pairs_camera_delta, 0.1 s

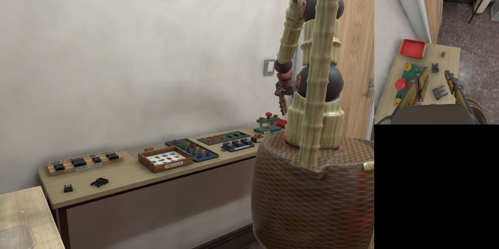R 544 -70 1596, 30 78 55, 71 19 -67, 46. Base. Camera 487, 1 -96 -27

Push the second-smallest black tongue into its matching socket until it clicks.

position x=+0 y=+15 z=+4
